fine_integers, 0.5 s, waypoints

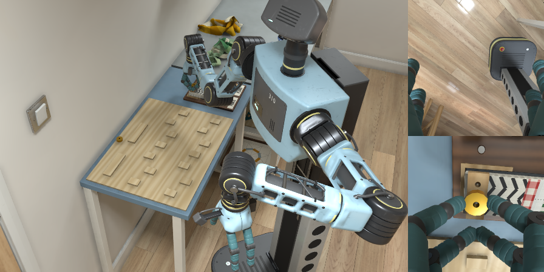R 120 -651 63, 1 1 -100, -81 59 -1, 18, tips 18 -17 130, 19 18 131, -19 6 127, -19 -6 127. L 384 370 397, 0 0 -100, 0 -100 0, 112, tips 19 66 131, 19 -66 131, -19 -66 131, -19 66 131. Base. Camera 676 936 1288, -27 -69 -67, -94 35 2
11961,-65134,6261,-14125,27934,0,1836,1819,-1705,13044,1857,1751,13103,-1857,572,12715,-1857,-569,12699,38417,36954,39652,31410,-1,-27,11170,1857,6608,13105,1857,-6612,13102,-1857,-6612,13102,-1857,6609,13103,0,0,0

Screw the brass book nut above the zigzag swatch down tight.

12495,-65586,6243,-8628,30190,-36,3197,1813,-2435,13085,1857,2459,13137,-1857,1851,12964,-1857,-1851,12949,38410,36956,39656,31406,0,-21,11170,1857,6608,13105,1857,-6612,13102,-1857,-6612,13102,-1857,6609,13103,-1,16,4
